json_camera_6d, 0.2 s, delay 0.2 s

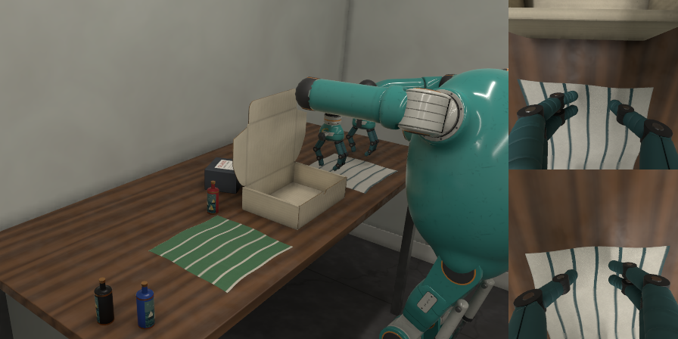R 409 -75 1954, -2 93 36, 78 24 -58, 44, tips 0 -31 145, 12 30 146, -12 30 146. L 263 -21 1786, -2 93 35, -78 -23 58, 44, tips 0 32 145, 12 -30 147, -12 -30 147. Base. Camera 704, 3 -93 -38
{"right": {"position": [0.409, -0.075, 1.954], "rotation": [0.624, -0.275, 0.731, 0.781, 0.241, -0.576], "gripper": 0.044, "thumb": [0.000, -0.031, 0.145], "index": [0.012, 0.030, 0.146], "middle": [-0.012, 0.030, 0.146]}, "left": {"position": [0.263, -0.021, 1.786], "rotation": [-0.623, 0.266, -0.736, -0.782, -0.234, 0.577], "gripper": 0.044, "thumb": [0.000, 0.032, 0.145], "index": [0.012, -0.030, 0.147], "middle": [-0.012, -0.030, 0.147]}, "base": [0.000, 0.000, 0.000]}

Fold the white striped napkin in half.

{"right": {"position": [0.409, -0.075, 1.953], "rotation": [0.624, -0.274, 0.731, 0.781, 0.241, -0.576], "gripper": 0.044, "thumb": [0.000, -0.031, 0.145], "index": [0.012, 0.030, 0.146], "middle": [-0.012, 0.030, 0.146]}, "left": {"position": [0.262, -0.015, 1.788], "rotation": [-0.623, 0.268, -0.735, -0.782, -0.236, 0.578], "gripper": 0.045, "thumb": [0.000, 0.032, 0.146], "index": [0.012, -0.030, 0.146], "middle": [-0.012, -0.030, 0.146]}, "base": [0.000, 0.000, 0.000]}
